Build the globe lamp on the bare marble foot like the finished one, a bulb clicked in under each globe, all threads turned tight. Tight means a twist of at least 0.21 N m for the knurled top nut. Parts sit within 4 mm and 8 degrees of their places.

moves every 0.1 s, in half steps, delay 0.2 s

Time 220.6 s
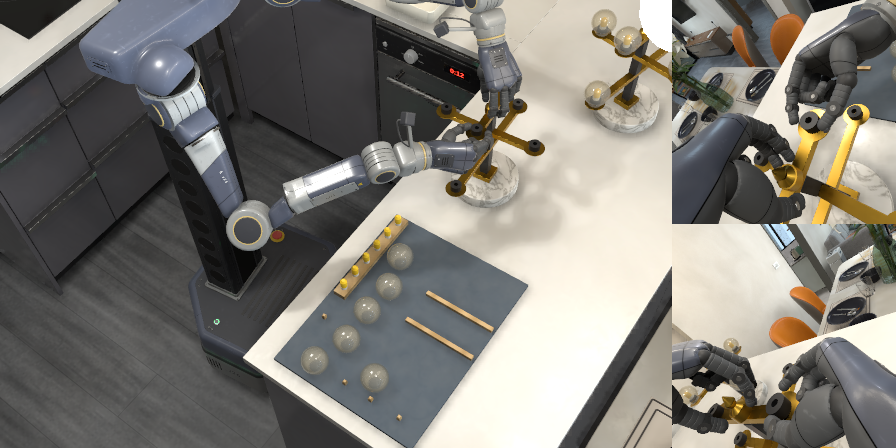C553 R549839559553525581583500445017t515524624i515569626m506543574r490541566l478540559e427853513 L557837576499600501462499592033t515477625i524429625m506429625r490460566l479461560e515819661

L498498494499420498500t500495500i500504500m500504500r500500501l501500500
L499498496500462500500t499498501m500503501r500500501l500500501
L497498500500490500500t499505501i500502501m500498501
Li500503500
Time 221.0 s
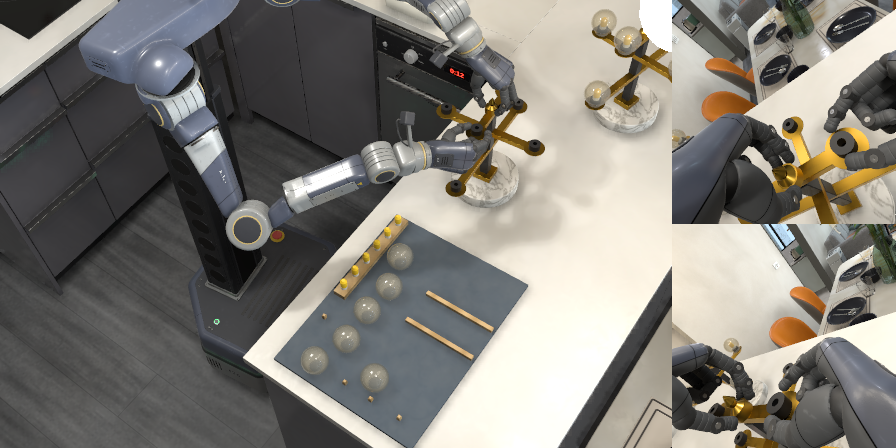C553 R549839559553525581583500445017t515524624i515569626m506543574r490541566l478540559e427853513 L557837575500600499411500546022t516470623i523432625m506433624r490460565l479461559e517816659

L497500502i500504500
L497500500i500502500m500499500
L497500500500514500500t501486497i499506499m500507498r500500498l501500499
L496498501500536500500t503472491i498512496m499513495r500500497l501500497
